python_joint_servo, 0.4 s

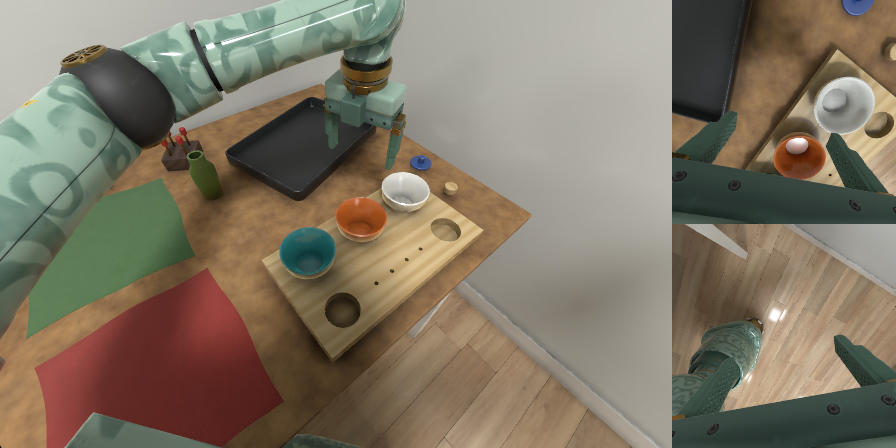R joints 39 142 -28 118 162 -92 25, 312 -476 266, 0 0 -100, 0 -100 0, 110. L joints 105 12 -80 70 127 -121 80, 603 53 141, 5 -1 -100, -33 -95 0, 103. Torso joints 216. Base. Head 11 51. Camera 196 16 442, 61 12 -78, 20 -98 0
right.servo_j([0.683, 2.480, -0.485, 2.052, 2.832, -1.606, 0.434])
right.gripper.move(0.110)
left.servo_j([1.824, 0.215, -1.396, 1.228, 2.210, -2.108, 1.394])
left.gripper.move(0.103)
torso.move(0.216)
base.move(0.000, 0.000, 0.000)
head.move(0.199, 0.899)

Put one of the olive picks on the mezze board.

right.servo_j([0.683, 2.482, -0.484, 2.051, 2.834, -1.607, 0.434])
left.servo_j([1.831, 0.452, -1.385, 1.414, 2.212, -2.103, 1.476])
left.gripper.move(0.093)
